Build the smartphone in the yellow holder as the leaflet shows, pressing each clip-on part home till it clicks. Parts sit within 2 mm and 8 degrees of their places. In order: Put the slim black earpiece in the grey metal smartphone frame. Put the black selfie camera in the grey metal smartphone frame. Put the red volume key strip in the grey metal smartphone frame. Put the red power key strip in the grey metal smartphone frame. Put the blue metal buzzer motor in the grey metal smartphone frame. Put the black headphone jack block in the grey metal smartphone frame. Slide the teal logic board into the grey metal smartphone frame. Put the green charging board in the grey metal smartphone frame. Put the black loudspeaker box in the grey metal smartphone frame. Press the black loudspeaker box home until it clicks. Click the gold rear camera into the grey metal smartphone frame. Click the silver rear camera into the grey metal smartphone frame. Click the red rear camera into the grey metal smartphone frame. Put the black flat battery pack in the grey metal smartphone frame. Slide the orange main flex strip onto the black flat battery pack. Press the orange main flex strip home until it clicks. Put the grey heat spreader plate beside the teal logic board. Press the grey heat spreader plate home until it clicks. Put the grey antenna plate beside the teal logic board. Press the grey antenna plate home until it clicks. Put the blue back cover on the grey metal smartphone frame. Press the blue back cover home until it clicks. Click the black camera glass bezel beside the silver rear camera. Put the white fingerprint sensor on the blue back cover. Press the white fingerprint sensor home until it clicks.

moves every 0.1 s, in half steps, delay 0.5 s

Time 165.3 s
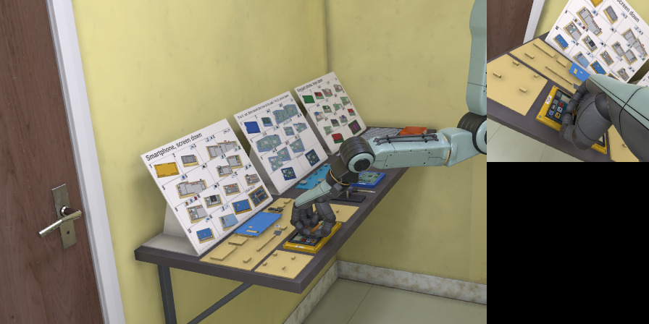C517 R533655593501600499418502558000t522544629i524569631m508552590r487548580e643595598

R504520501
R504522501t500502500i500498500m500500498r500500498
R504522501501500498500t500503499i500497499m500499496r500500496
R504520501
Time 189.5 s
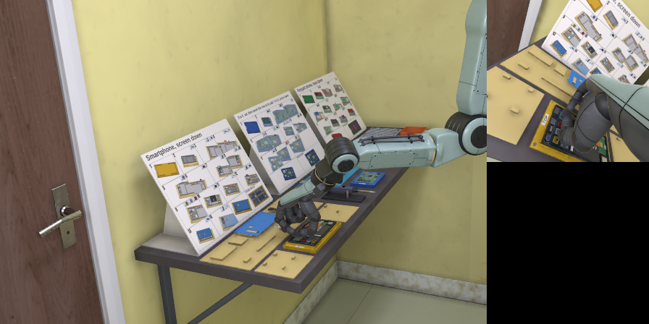C517 R523654596499600501419499559005t522538629i524572631m508553577r487551569e635594597

hold
hold
Rt500502499i500498499
Rt500499500i500499500
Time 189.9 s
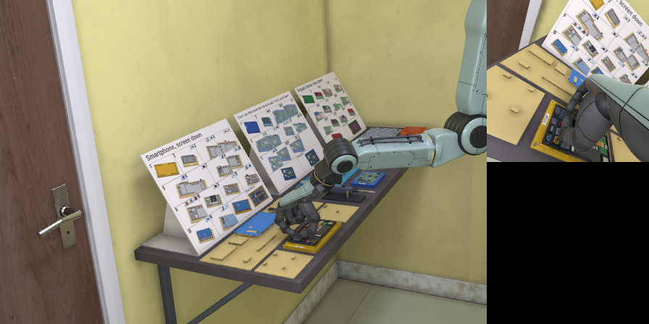C517 R523655596500600500419500559005t522538629i524572631m508553577r487551569e634594597

Ri500501500
Rt500499500
Rt500498500i500504500m500500502r500499502
Rt500499500m500499506r500498506
Rm500500507r500499507
Rm500500507r500499507
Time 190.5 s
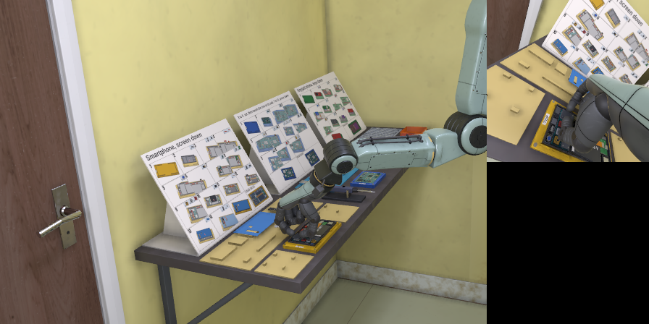C517 R523655596500600500419500559006t522538629i524572631m508553577r487551569e634594597

Rm500500506
Rr500500503
hold
Rm500500501r500500501
